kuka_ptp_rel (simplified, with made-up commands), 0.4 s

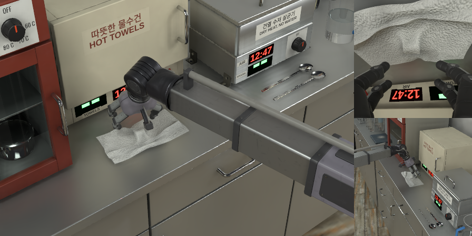R joints -58 155 155 -17 -64 -59, 574 732 899, 45 24 -86, -52 86 -3, 79, tips 19 -48 147, 18 48 147, -18 47 147, -18 -48 146. Torso joints 780. Camera -611 442 1908, 76 11 -64, 14 -99 -1

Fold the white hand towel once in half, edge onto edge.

PTP_REL {A1 2.18, A2 -2.2, A3 -2.2, A4 9.25, A5 2.83, A6 -15.30}
